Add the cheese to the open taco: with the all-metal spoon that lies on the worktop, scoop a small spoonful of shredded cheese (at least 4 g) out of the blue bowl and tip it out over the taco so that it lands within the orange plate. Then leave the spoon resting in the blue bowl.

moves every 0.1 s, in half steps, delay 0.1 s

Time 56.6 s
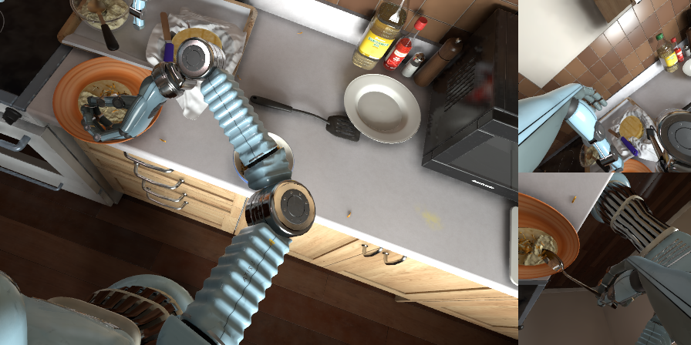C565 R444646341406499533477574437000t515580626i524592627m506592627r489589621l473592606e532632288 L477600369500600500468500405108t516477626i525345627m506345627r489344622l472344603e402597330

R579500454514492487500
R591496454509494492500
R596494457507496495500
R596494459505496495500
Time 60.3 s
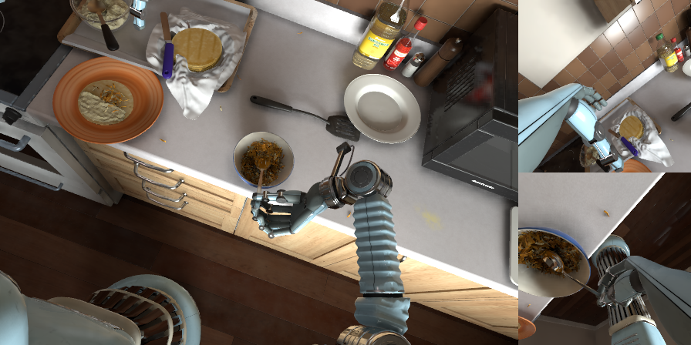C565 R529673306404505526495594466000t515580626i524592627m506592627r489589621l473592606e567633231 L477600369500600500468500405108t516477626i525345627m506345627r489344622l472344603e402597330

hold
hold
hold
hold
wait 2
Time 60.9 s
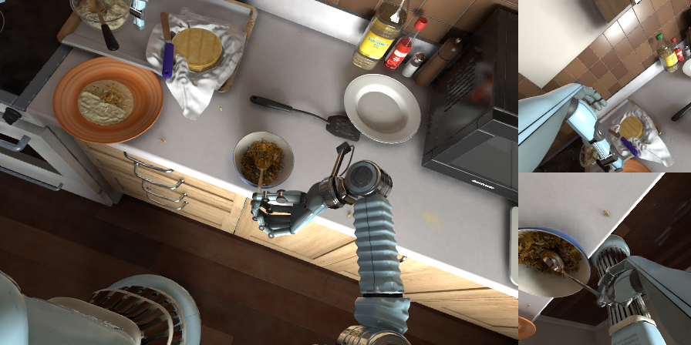C565 R529673306404505526495594466000t515580626i524592627m506592627r489589621l473592606e567633231 L477600369500600500468500405108t516477626i525345627m506345627r489344622l472344603e402597330

hold
hold
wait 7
Rt503520491i498486495r500496498
hold
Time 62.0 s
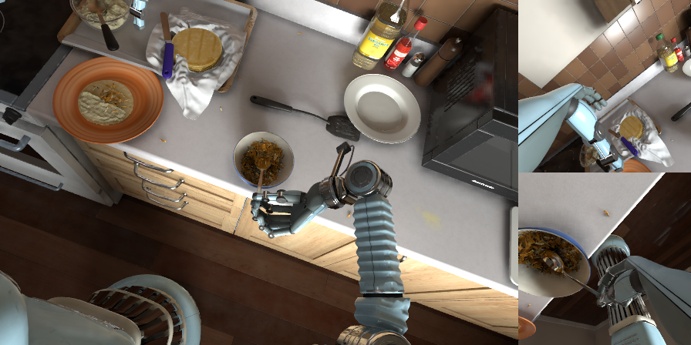C565 R529673306404505526495594466000t515580626i524592627m506592627r489589621l473592606e567633231 L477600369500600500468500405108t516477626i525345627m506345627r489344622l472344603e402597330

hold
Ri493486494
hold
hold
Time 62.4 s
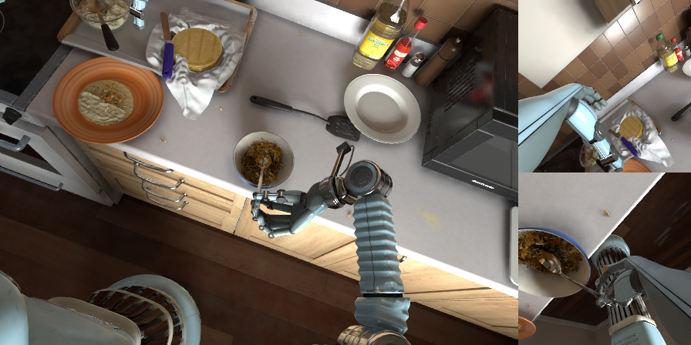C565 R529673306404505526495594466000t516579626i525591627m506592627r489589620l473592606e567633231 L477600369500600500468500405108t516477626i525345627m506345627r489344622l472344603e402597330

Ri499487495
hold
hold
hold
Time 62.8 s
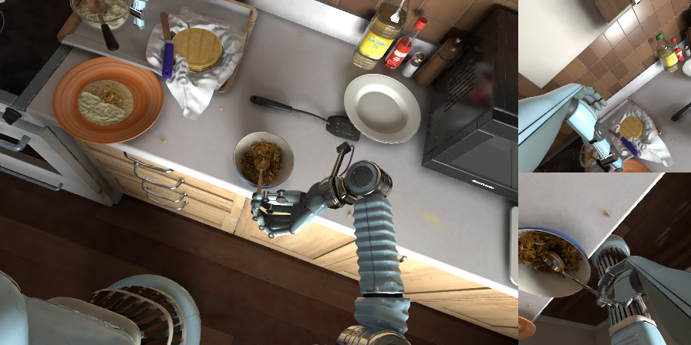C565 R529673306404505526495594466000t516580626i524592627m506592627r489588620l473592606e567633231 L477600369500600500468500405108t516477626i525345627m506345627r489344622l472344603e402597330

Ri497485494
hold
hold
hold
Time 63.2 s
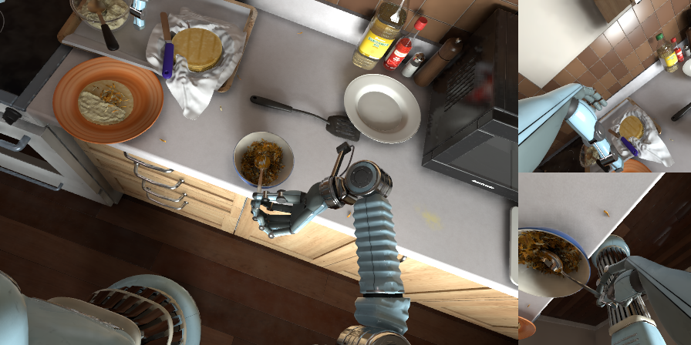C565 R529673306404505526495594466000t516579626i526591627m506592627r489589620l473592606e567633231 L477600369500600500468500405108t516477626i525345627m506345627r489344622l472344603e402597330

hold
hold
hold
hold
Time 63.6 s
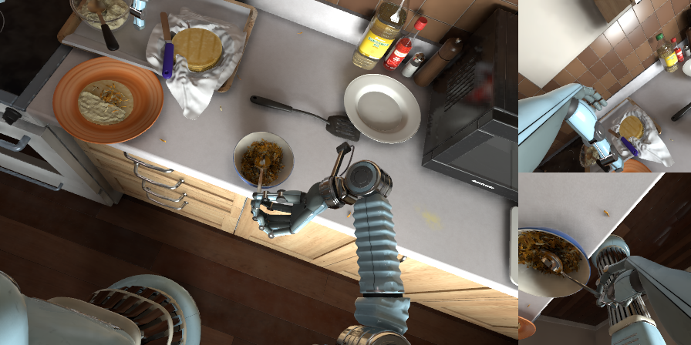C565 R529673306404505526495594466000t516579626i526591627m506592627r489589620l473592606e567633231 L477600369500600500468500405108t516477626i525345627m506345627r489344622l472344603e402597330

hold
hold
hold
Ri495485493r500497499
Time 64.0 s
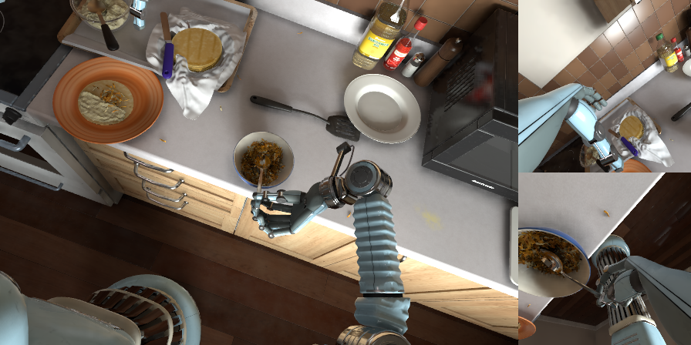C565 R529673306404505526495594466000t516579626i526591627m506592627r489589620l473592606e567633231 L477600369500600500468500405108t516477626i525345627m506345627r489344622l472344603e402597330

hold
hold
Ri501488496
hold
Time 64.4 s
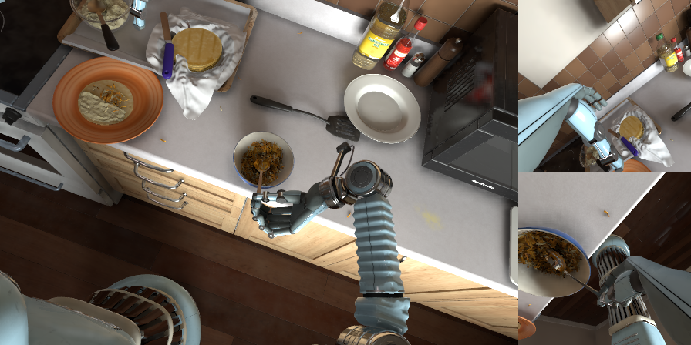C565 R529673306404504526495594466000t515580626i520592627m505592627r488588620l473592606e567633231 L477600369500600500468500405108t516477626i525345627m506345627r489344622l472344603e402597330

hold
Ri500486495
hold
Ri497485494
